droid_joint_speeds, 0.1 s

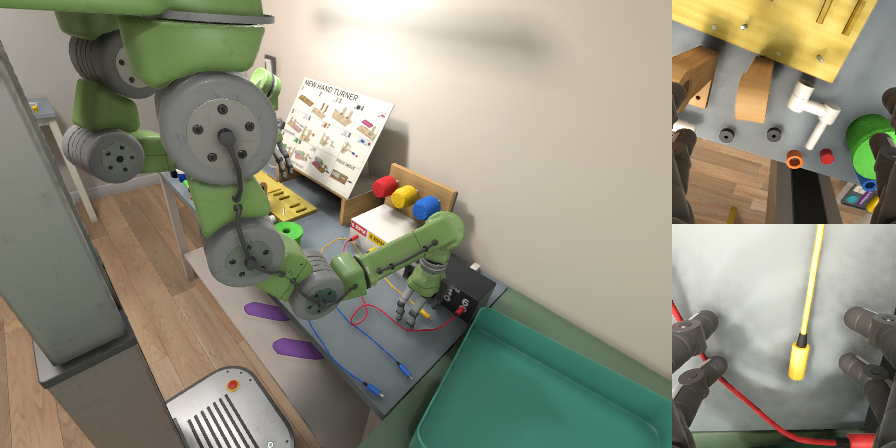R joints 15 4 24 76 132 131 118, 495 -309 15, 0 0 -100, 100 -1 0, 84, tips 18 -51 147, 18 48 147, -18 49 147, -18 -52 147. L joints 16 -26 88 55 108 162 -158, 448 303 187, 0 0 -100, 34 -94 0, 126, tips 18 74 147, 18 -74 147, -18 -74 147, -18 74 147. Torso joints 741. Base. Camera -60 -540 635, 59 58 -56, 74 -67 7

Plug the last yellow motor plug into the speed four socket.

[0.01, -0.03, 0.01, 0.03, 0.00, 0.01, 0.01, 0.36, 0.000, 0.035, 0.001, 0.000, -0.058, 0.002, 0.000, -0.052, 0.003, 0.000, 0.065, 0.008, 0.00, 0.00, 0.00, 0.00, 0.00, 0.00, 0.00, 0.00, 0.000, 0.000, 0.000, 0.000, 0.000, 0.000, 0.000, 0.000, 0.000, 0.000, 0.000, 0.000, 0.000, 0.000, 0.000, 0.00]
